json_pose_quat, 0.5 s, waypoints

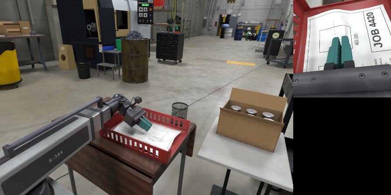R 540 -109 750, 3 -90 -44, -100 -3 0, 4. Base. Camera -71 -461 1184, 80 47 -38, 51 -86 2
{"arm": {"position": [0.540, -0.109, 0.750], "rotation": [0.367, 0.609, -0.592, 0.379], "gripper": 0.004}, "base": [0.000, 0.000, 0.000]}

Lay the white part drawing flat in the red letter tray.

{"arm": {"position": [0.541, -0.115, 0.726], "rotation": [0.322, 0.636, -0.618, 0.330], "gripper": 0.007}}
